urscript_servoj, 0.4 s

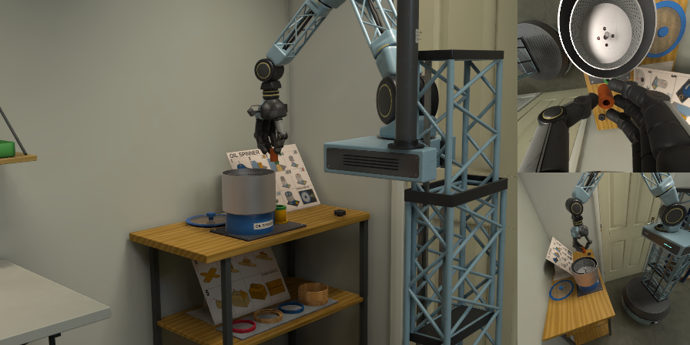R joints 33 34 29 108 -27 45 26, 675 -129 294, -1 -6 -100, 97 -24 1, 23, tips 0 -20 175, 30 16 176, 0 26 179, -30 16 177. Torso joints 640. Camera -914 1641 569, 68 -72 -15, -73 -68 -2
servoj([0.5756, 0.5873, 0.5088, 1.8870, -0.4744, 0.7858, 0.4467])
rq_move(217)
set_thumb([0.000, -0.020, 0.175])
set_index([0.030, 0.016, 0.176])
set_middle([0.000, 0.026, 0.179])
set_ring([-0.030, 0.016, 0.177])
set_torso([0.640])

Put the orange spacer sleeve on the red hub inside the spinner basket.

servoj([0.4010, 0.6032, 0.4908, 1.8848, -0.4957, 0.7512, 0.6477])
rq_move(242)
set_thumb([0.000, -0.013, 0.172])
set_index([0.030, 0.015, 0.176])
set_middle([0.000, 0.012, 0.175])
set_torso([0.638])
